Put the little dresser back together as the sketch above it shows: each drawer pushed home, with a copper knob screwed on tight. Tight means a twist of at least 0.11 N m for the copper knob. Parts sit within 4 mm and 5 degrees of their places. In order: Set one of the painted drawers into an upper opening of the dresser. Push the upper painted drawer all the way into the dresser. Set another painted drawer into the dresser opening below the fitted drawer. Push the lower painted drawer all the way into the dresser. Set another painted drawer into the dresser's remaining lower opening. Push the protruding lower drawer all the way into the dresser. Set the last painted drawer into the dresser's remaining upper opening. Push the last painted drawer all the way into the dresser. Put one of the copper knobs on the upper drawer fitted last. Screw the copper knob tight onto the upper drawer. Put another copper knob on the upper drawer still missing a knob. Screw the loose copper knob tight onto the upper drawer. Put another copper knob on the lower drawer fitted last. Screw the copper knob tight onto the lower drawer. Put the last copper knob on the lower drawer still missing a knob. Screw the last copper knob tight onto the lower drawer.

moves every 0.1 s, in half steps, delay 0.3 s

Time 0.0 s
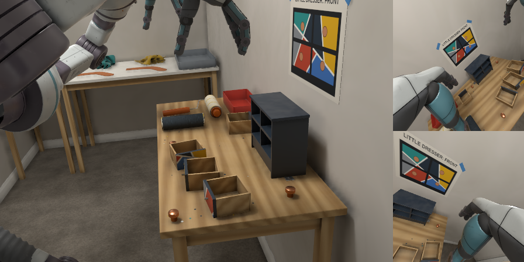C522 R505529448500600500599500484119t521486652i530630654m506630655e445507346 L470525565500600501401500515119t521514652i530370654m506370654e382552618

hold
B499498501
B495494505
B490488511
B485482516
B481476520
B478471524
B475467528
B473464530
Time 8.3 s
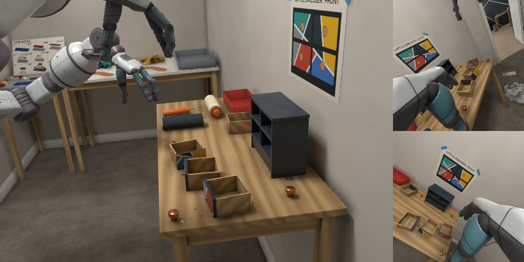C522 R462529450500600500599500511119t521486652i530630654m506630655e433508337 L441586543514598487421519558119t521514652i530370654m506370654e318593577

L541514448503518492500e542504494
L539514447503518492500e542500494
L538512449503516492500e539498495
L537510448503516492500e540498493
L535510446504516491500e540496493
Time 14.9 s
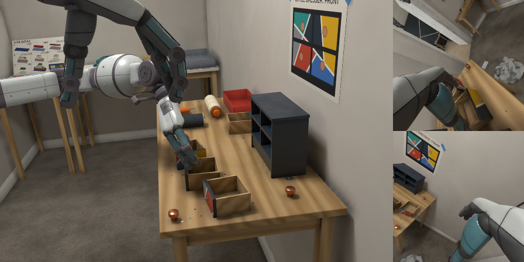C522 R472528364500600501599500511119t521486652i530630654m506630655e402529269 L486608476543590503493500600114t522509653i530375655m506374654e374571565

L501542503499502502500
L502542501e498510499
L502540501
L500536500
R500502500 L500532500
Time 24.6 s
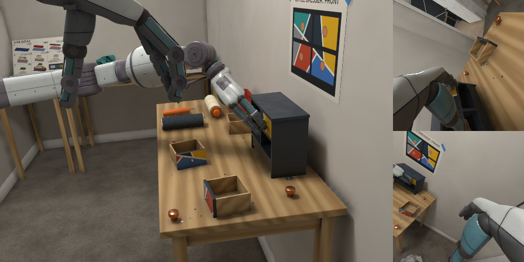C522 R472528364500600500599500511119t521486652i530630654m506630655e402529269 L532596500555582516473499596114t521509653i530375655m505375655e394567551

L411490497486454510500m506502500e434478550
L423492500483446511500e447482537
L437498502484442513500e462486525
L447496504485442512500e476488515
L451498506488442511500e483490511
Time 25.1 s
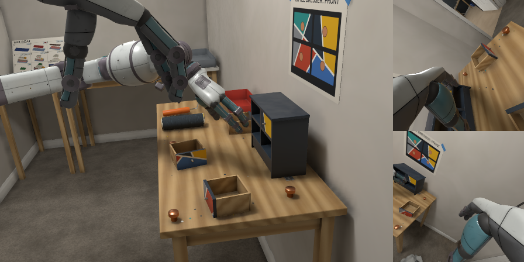C522 R472528364500600501599500511119t521486652i530630654m506630655e402529269 L513594499545586523448505585114t521509653i530375655m504374655e381564561

L452498507491442511500e491490506
L454500508495440508500
L458502506497440508500
L461508505500440507500
L462512506503440507500
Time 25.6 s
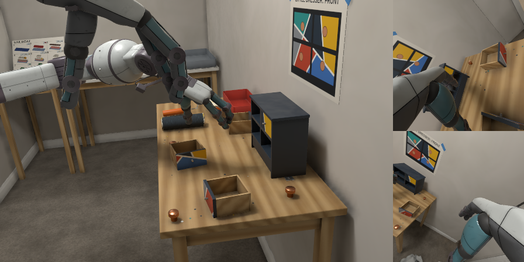C522 R472529364500600500599500511119t521486652i530630654m506630655e402529269 L499594501523592531412506546114t521509653i530375655m506375655e374561566

L467520507506440506500e537494476
L471528505507444507500e542496472
L478538505508452505500e539504473
L484546502508460505500
L492544502507474504500
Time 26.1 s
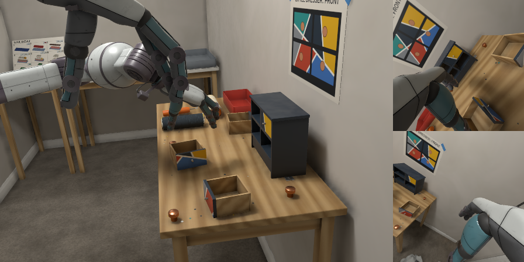C522 R472529364500600500599500511119t521486652i530630654m506630655e402529269 L488597503500593538400502494114t521509653i530375655m506375655e379561563

L497536501503488502500
L498522499502496501500
L498508499
hold
hold
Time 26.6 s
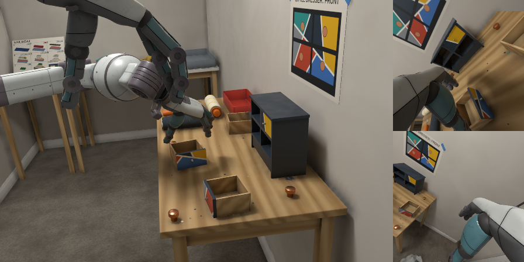C522 R472529364500600500599500511119t521486652i530630654m506630655e402529269 L484607504488591540405501469114t521509653i530375655m506375655e386564558

R500500500
hold
L500504500
L503516499
L503530499
L504540501
L503542499500502500500e497512501
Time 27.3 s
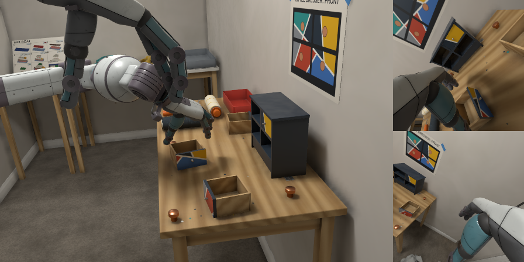C522 R472529364500600500599500511119t521486652i530630654m506630655e402529269 L484608504488591540405501469114t521509653i530375655m506375655e386564558

L503542499e497510501
L500538500
L500534500
L500526500
L500514500
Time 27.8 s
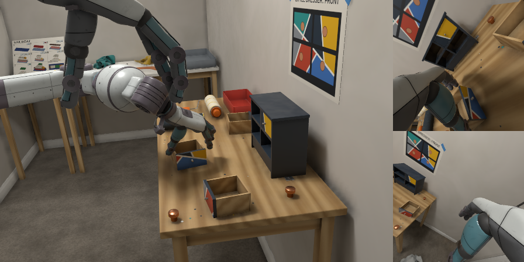C522 R472528364500600500599500511119t521486652i530630654m506630655e402529269 L485618504488591541405501470114t521509653i530375655m506375655e386568558

hold
hold
L500500500
hold
hold
Lt500497500i500503500m500503500
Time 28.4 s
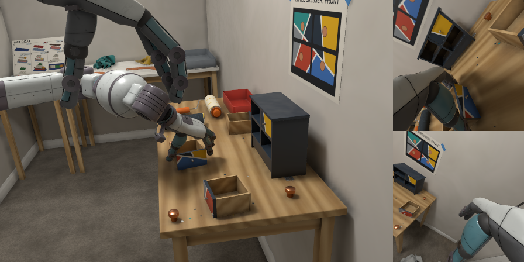C522 R472529364500600500599500511119t521486652i530630654m506630655e402529269 L485622504488591541405501470114t521509653i530375655m506375655e386570557

Lt500493500i500507500m500507500
Lt500491500i500509500m500510500
Lt500490500i500510500m500511500
Lt500495501i500502501m500501500
Lt500483502i500509501m500503500
Lt501470501i500517501m500506500
Lt501467500i500521501m500510500
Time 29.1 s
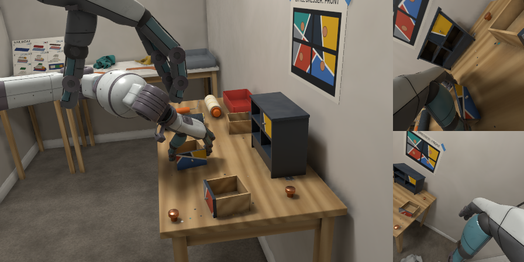C522 R472529364500600500599500511119t521486652i530630654m506630655e402529269 L485622504488591541405501470097t522501653i530384655m506384655e386570557

L500498500t502467499i499522501m500512500
L500496500
L500492500i499522500m500512499
L500488500500502500500
L502474497497510501500
L504460493494520501500
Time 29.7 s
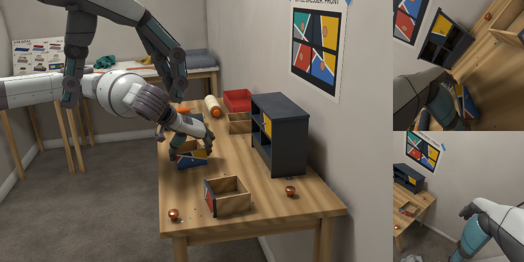C522 R472529364500600500599500511119t521486652i530630654m506630655e402529269 L485622504488591540405500470094t522498654i530384655m506384655e386570557

L508450488490536501500e474476521
L511454483487548501500e466476526
L516460479487554501500e469480522
L520470477488556500500
L524476475491558499500
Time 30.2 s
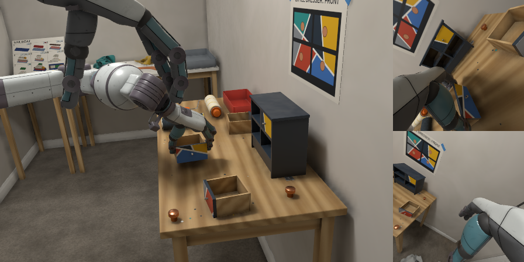C522 R472529364500600500599500511119t521486652i530630654m506630655e402529269 L486615502493592539401499484094t522499654i529385655m505384654e383567560

L524482475491558499500
L525484476494558498500
L527488477495558497500
L528490475498558496500t500467499i500522501e504498498
L531494475499558494500e513502492
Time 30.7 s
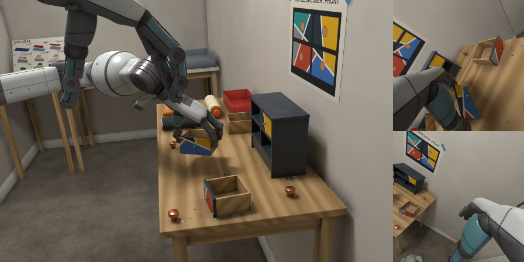C522 R472529364500600500599500511119t521486652i530630654m506630655e402529269 L492607496510595531406499534094t522499654i529385655m505384654e376564564

L535496475502558494500e520504487
L539502477503558492500e525508483
L542502480504556491500e535514475
L545504482505552492500e539520470
L546508487507546493500e544516466
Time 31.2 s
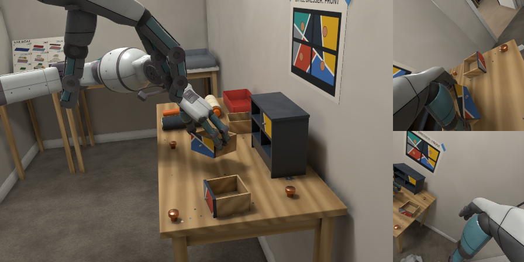C522 R472528364500600500599500511119t521486652i530630654m506630655e402529269 L500605489526594521436501577094t522499654i530385655m506384654e378565563

L549510491507536493500e541510467
L543510497504522493500
L532510502502510497500
L517506504
hold
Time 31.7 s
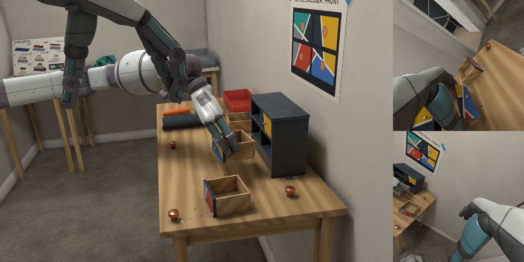C522 R472529364500600500599500511119t521486652i530630654m506630655e402529269 L513606485540591510475500597094t522499654i530385655m506384654e389569555

hold
hold
hold
L509498501
L518498502
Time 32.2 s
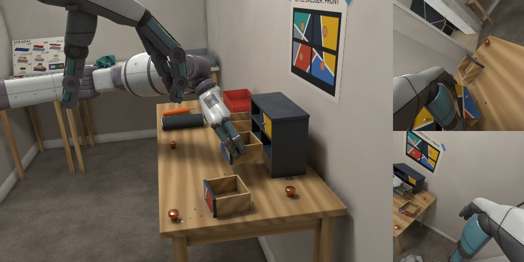C522 R472529364500600500599500511119t521486652i530630654m506630655e402529269 L517608485541591509479500598094t522499654i530385655m506384654e392570553

L522498503503500499500
L522498503
L521496501
L519498500
L511500498
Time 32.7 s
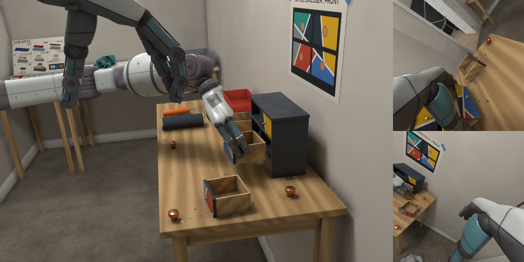C522 R472529364500600500599500511119t521486652i530630654m506630655e402529269 L520607485541591510479499598094t522499654i530385655m506384654e394570551

L506500494
L506498499500504500500
L507498504500510500500
L507500507500512500500
L508502510500512500500
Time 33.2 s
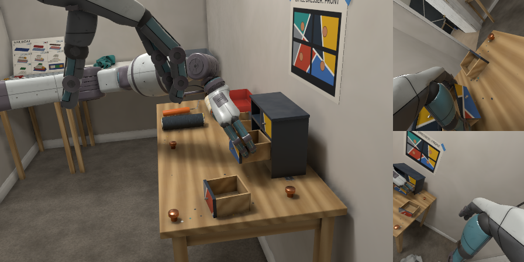C522 R472529364500600500599500511119t521486652i530630654m506630655e402529269 L524607485541590510479498598094t522499654i530385655m506384654e397570548

L513500509
L521500509
L527500506e519494482
L532504506t497467499e520492480
L536504507501500498500e523492476
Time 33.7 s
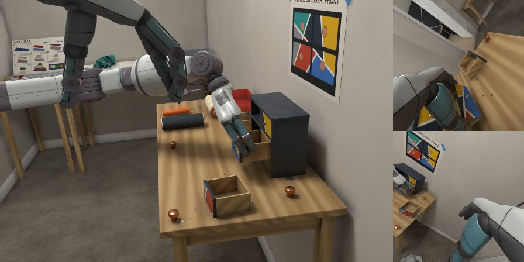C522 R472528364500600500599500511119t521486652i530630654m506630655e402529269 L525607487542591506487499599094t524499654i530385655m506384654e399571546

L536504507
L534504506
L528504504t495467499m500510500
L519504503
hold
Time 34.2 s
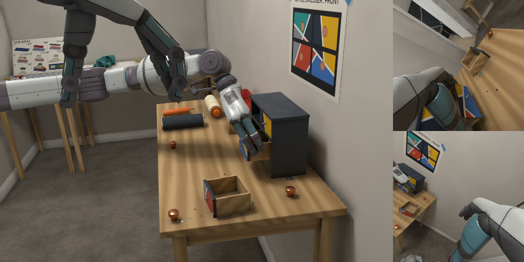C522 R472528364500600500599500511119t521486652i530630654m506630655e402529269 L532607488542591506488499599094t524499654i530385655m506384654e404569540

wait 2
Lt498484501i499511501m500506500
L506504502500500500500t501500500i500501500m500501500
Lt500501500i500499500m500499500
hold
Lt499500500i500499500m500499500
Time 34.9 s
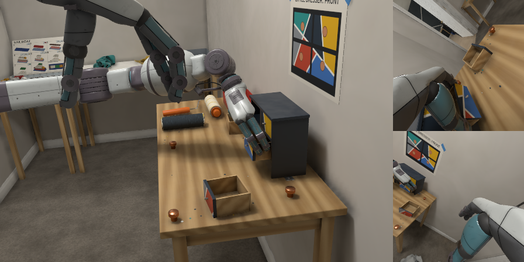C522 R472528364500600500599500511119t521486652i530630654m506630655e402529269 L535607488542591506488499599094t523499654i530384655m506384655e406569538

L497500501i500499500m500499500
L473498497t499504500i500495500m500494500
L448498495t499507500i499492500m499491500
L423500497499498497500t499508499m499493500e436504568
L412504502499494494500i499498500m499497500
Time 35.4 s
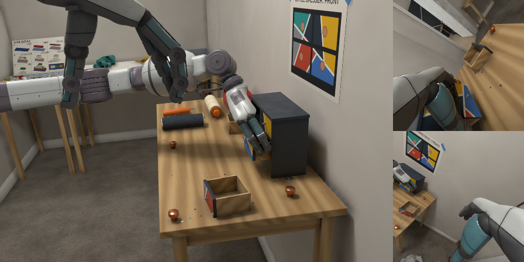C522 R472529364500600500599500511119t521486652i530630654m506630655e402529269 L536608488542591506488499599099t523502654i531382655m507382655e406569537

L430516523502486487500t500501500i500501500
L460526543503480481500
L484528547501480479500
L501522539501484484500
L524508525501490491500
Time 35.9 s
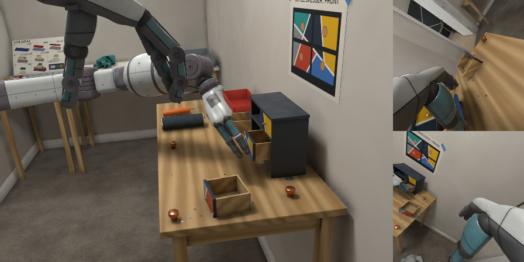C522 R472528364500600501599500511119t521486652i530630654m506630655e402529269 L519608489546588510482498598115t521510653i530375655m506374655e390571554

L545498515e523494484
L557492508m499501500
L562492512m497501500
L558500509
L553504511
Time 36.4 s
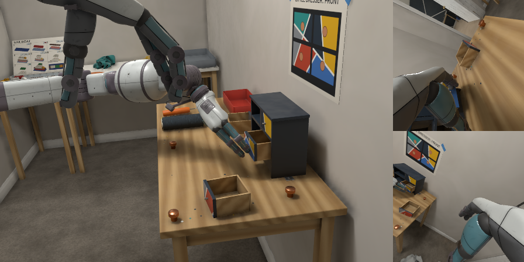C522 R472528364500600500599500511119t521486652i530630654m506630655e402529269 L521612498555582517471500596114t521509653i530375655m510374654e384573558

L542506508m494500501
L533508507m493500501
L521506504m493500501
Lm492499501
L514506504m491498501
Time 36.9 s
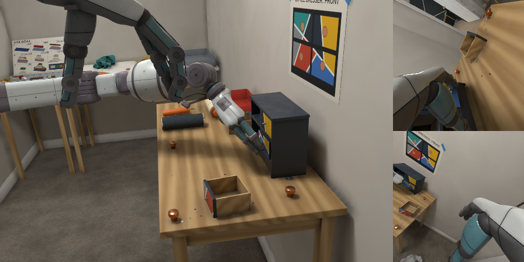C522 R472528364500600500599500511119t521486652i530630654m506630655e402529269 L533612500554582516473500596114t521509653i530375655m511375654e393574551

Lm490498501
Lm490498501
Lm489497501
L511504505m489497501
L490504501m488497501
L464500493m487497500e469492530
L435492475499494502500e454484541
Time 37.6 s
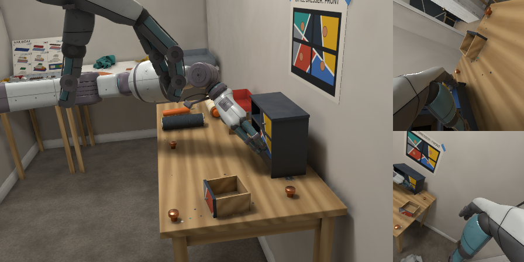C522 R472528364501600500599499511119t521486652i530630654m506630655e402529269 L533612499555582515474500597113t521509653i530375655m510377654e394575550

L412482455m501499499e451482542
L417472434498500506500m506501500e468482527
L433466416497502508500m508501500e492480509
L452466402498504511500m506501500e515480491
L462466394498504511500e530482479
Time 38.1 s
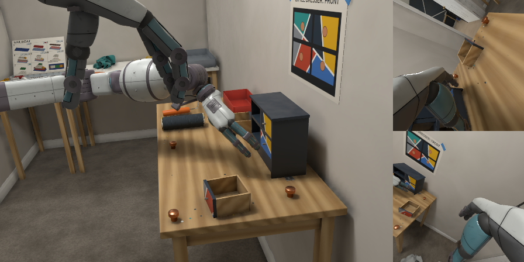C522 R473529364500600500599500511119t521486652i530630654m506630655e402529269 L522611495554582517472500596114t521509653i530375655m497374655e386572557

L468466391498504511500e536482474
L470470392495504511500e544484466
L476478391495504511500e547486461
L481492394496504509500e546492459
L486516412497504508500
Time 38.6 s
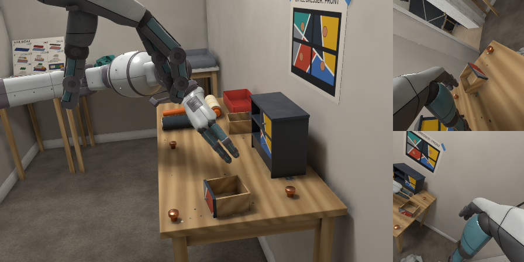C522 R472529364500600500599500511119t521486652i530630654m506630655e402529269 L508602470549586514474499596114t521509653i530375655m506375655e389567555

L491532437498504506500
L494540465
L498534484499500502500
L499522497
hold
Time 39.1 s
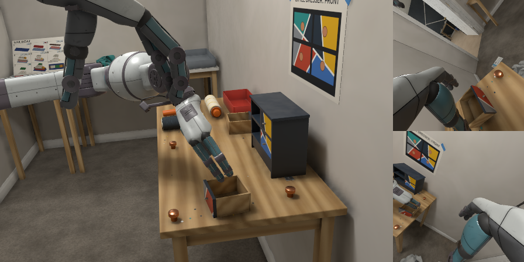C522 R472529364500600500599500511119t521486652i530630654m506630655e402529269 L503603446542590511477499597114t521509653i530375655m506375655e399567546

hold
hold
hold
L500516500500502500500
L500530500
L500542500
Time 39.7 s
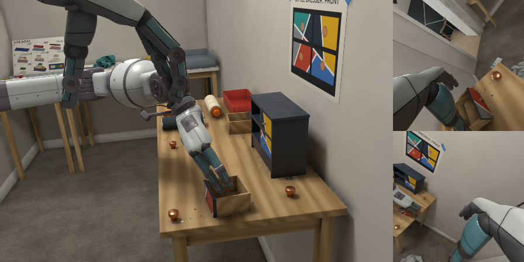C522 R472529364500600500599500511119t521486652i530630654m506630655e402529269 L503607444541590510477500597114t521509653i530375655m506375655e400569545

L500542500e496514502
L500542500e496512502
L500536500
L500530500
L500526500
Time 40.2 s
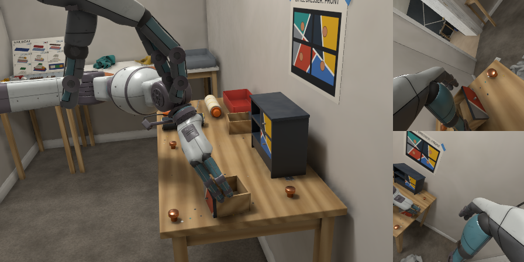C522 R472529364500600500599500511119t521486652i530630654m506630655e402529269 L503615444541591510478500597114t521509653i530375655m506375655e399573545

L500514500
hold
L500500500
hold
hold
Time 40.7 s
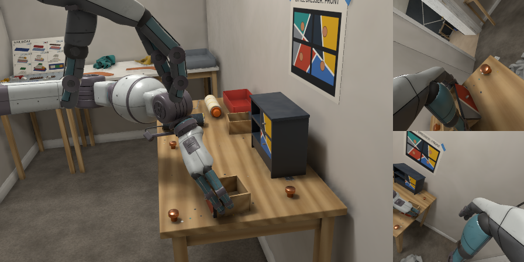C522 R472529364500600500599500511119t521486652i530630654m506630655e402529269 L503622444541591510478500597114t521509653i530375655m506375655e399576545

hold
Lt500497500i500504500m500503500
Lt500493500i500507500m500507500
L500500500500502500500t500491500i500510500m500510500
Lt500490500i500510500m500511500
L500500500t500496500i500504500m500505500
Lt500494501m500501500
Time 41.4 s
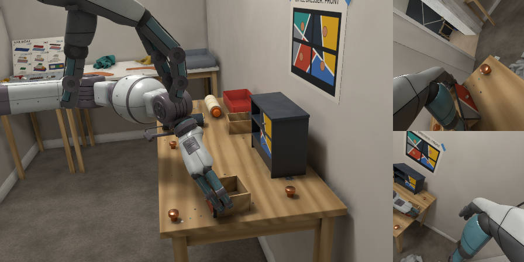C522 R472529364500600500599500511119t521486652i530630654m506630655e402529269 L503622444541590510478500598104t522504653i530381655m506379654e399576545

Lt500481502i500510501m500504500
Lt500467501i500519501m500509500
L500498500t501464499i499523500m500512499
L500496500
L500492500i499524500
L500486500
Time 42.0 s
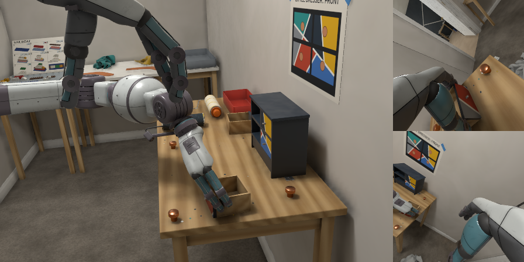C522 R472529364500600500599500511119t521486652i530630654m506630655e402529269 L503622444542590509479500598095t522499654i530385655m506384655e399576545

L497472508
L497458519
L495446547e478474526
L495446571e467472536
L495454592e458476542
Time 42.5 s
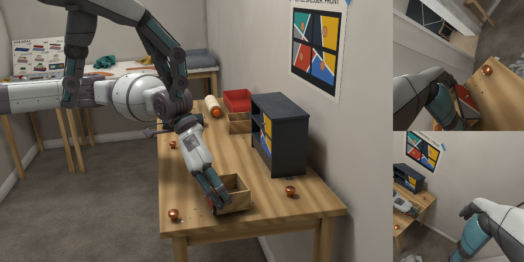C522 R472529364500600500599500511119t521486652i530630654m506630655e402529269 L503619444541591509479500598094t522499654i530385654m505384654e399575545

L495466599e453486543
L497476603e452492540
L497482603e455494535
L500488605e458496532
L503490605e460496529
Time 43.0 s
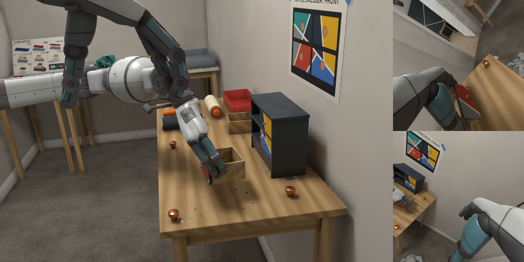C522 R472529364500600500599500511119t521486652i530630654m506630655e402529269 L501607463542590509479500598094t522499654i530385654m505384654e390569554

L508494605e466498523
L513498604e475498517
L522502598e487502508
L529506591e496502502
L538510570
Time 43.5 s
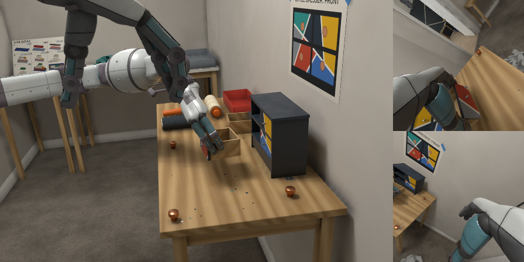C522 R472528364500600500599500511119t521486652i530630654m506630655e402529269 L502604490542590509479500598094t522499654i530385654m505384654e379568562

L542512549
L540512526
L531510511
L517506504
L504500501
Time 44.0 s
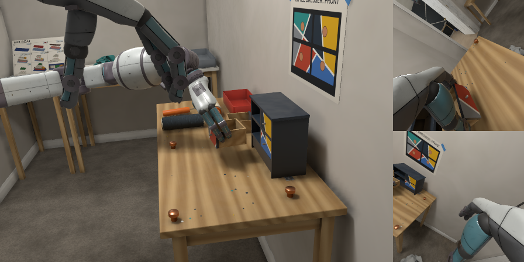C522 R472528364500600500599500511119t521486652i530630654m506630655e402529269 L510606511541591509479500598094t522499654i530385654m505384654e379569562

hold
hold
hold
hold
L509500501
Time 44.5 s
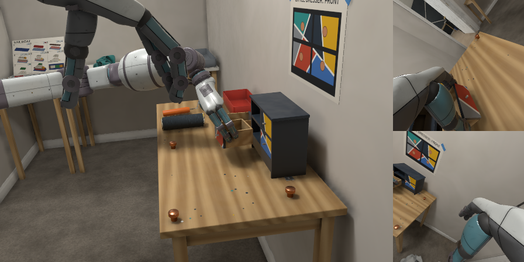C522 R472529364500600500599500511119t521486652i530630654m506630655e402529269 L514607512541591509479500598094t522499654i530385654m505384654e382570560

L516498501502502501500
L522498500
L522498500
L521500501
L518498502
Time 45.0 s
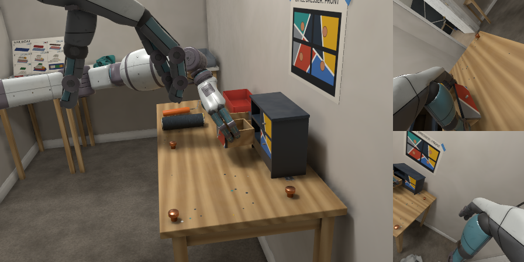C522 R472528364500600500599500511119t521486652i530630654m506630655e402529269 L516607513541591510480499598094t522499654i530385654m505384654e384570559

L513498499
L509498494e508492495
L504500498501504498500
L504498505501510498500
L506498509500514500500
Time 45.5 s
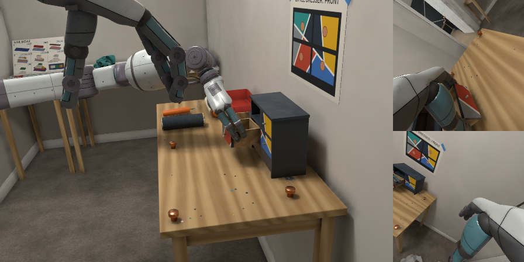C522 R472529364500600500599500511119t521486652i530630654m506630655e402529269 L521607513541591510479499598094t522499654i530385654m505384654e389570555

L511500509500512500500
L514502507t499466499
L520500506
L529500507
L539502506
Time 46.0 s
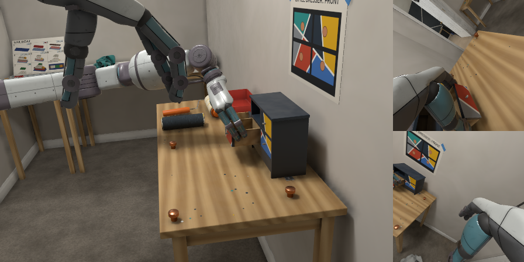C522 R472529364500600500599500511119t521486652i530630654m506630655e402529269 L523607514542591506488499599094t522499654i529385654m505385654e391570553

L543506507
L541506507
L528506504
hold
hold
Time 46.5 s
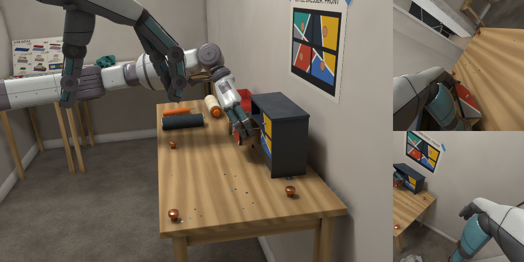C522 R472528364500600500599499511119t521486652i530630654m506630655e402529269 L530607515541591506488499599094t523499654i530385654m506385654e398569547

hold
Lt497466499i500523501m500512500
hold
L505504503500500500500t497474500i500518501m500509500
Lt499491501i499506501m500503500
Lt500501500i499500500m499500500
Li499499500m500499500
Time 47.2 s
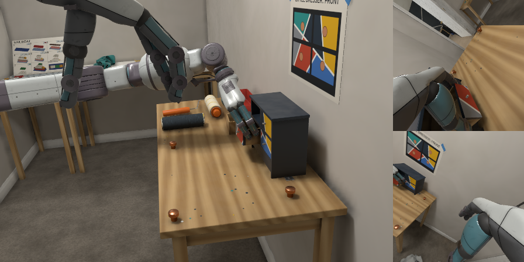C522 R472528364500600500599500511119t521486652i530630654m506630655e402529269 L532607515542591506488499599094t523499654i531385655m506385655e400569545

hold
Lt499500500i500499500m500499500
L497502501t500502500i500497500m500497500
L479502499t499506500i500493500m500492500e481494521
L456500495t499509499i500492500m500491500e458498542
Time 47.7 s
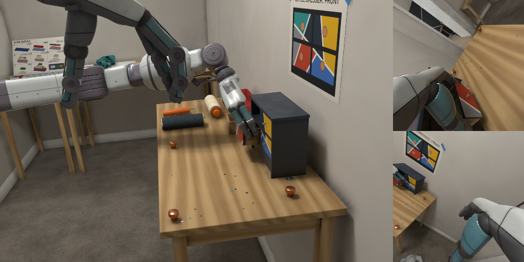C522 R472529364500600500599500511119t521486652i530630654m506630655e402529269 L532608515541591506488499599098t523502654i530383655m506383654e401569544

L431496493t499507499i500495500m500495500
L420500495499498497500t499503499i500499500
L431510515501490491500t499499500
L451520535501482484500
L469526544501480479500
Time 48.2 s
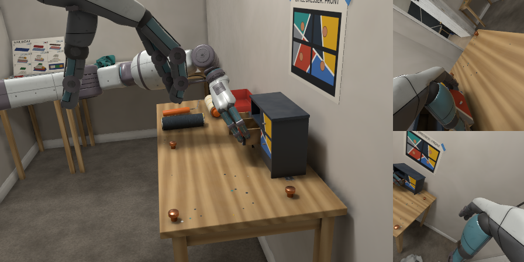C522 R472529364500600501599500511119t521486652i530630654m506630655e402529269 L522607514542590507488498599116t522511653i530374655m506374655e393569552

L484524540500482481500
L506514530500488486500e470504516
L527506520501492491500
L542498513
L548496510
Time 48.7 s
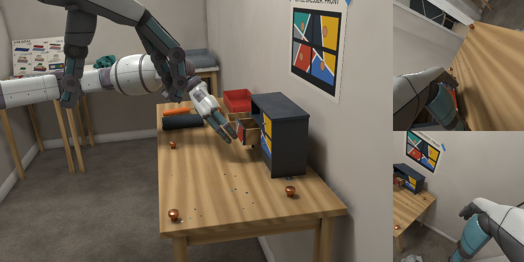C522 R472528364500600500599500511119t521486652i530630654m506630655e402529269 L513612523553583516473499596114t521509653i530375655m506375655e373573566

L555494514
L557498511m494501500
L551502510m493501500
L543504507m492501501
L536506507m491501501e524498482
